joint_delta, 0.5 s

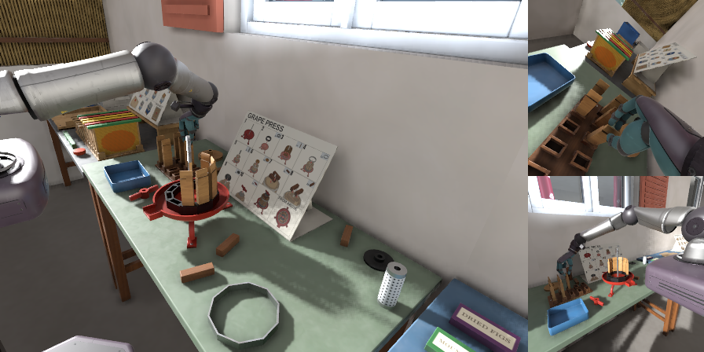R joints 3 79 55 55 -18 50 -73, 626 322 138, 0 5 -100, -5 100 5, 13, tips 15 32 124, 24 61 126, 7 61 126, -10 40 66, -22 39 60. Torso joints 740. Base. Camera 160 -727 569, 56 69 -46, 79 -61 5

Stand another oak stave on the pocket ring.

R500504499499499497498487t500508499i500491500m500491500r500500499l500500500 B500500500
